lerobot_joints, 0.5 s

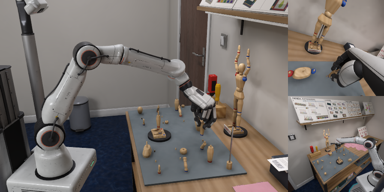R joints -30 25 86 -52 57 54, 699 276 105, 1 0 -100, 95 -31 0, 9, tips 22 50 176, 34 81 178, 8 81 178, -14 60 80, -31 59 72. Torso joints 383. Camera 626 -925 697, -16 92 -35, 99 16 -3
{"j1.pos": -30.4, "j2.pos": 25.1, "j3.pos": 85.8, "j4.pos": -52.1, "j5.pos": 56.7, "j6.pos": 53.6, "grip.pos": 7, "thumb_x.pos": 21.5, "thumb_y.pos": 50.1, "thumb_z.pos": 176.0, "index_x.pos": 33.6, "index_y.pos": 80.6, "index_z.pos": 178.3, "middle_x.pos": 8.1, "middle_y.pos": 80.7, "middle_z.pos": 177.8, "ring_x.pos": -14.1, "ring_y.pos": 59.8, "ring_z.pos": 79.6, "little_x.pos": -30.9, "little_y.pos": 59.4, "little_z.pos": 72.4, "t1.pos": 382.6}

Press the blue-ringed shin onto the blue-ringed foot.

{"j1.pos": -34.9, "j2.pos": 14.2, "j3.pos": 98.2, "j4.pos": -55.0, "j5.pos": 57.9, "j6.pos": 59.3, "grip.pos": 0, "thumb_x.pos": 23.0, "thumb_y.pos": 73.6, "thumb_z.pos": 167.5, "index_x.pos": 31.1, "index_y.pos": 67.6, "index_z.pos": 172.8, "middle_x.pos": 8.1, "middle_y.pos": 69.2, "middle_z.pos": 172.3, "ring_x.pos": -15.1, "ring_y.pos": 61.8, "ring_z.pos": 78.6, "little_x.pos": -30.3, "little_y.pos": 59.4, "little_z.pos": 72.4, "t1.pos": 382.6}
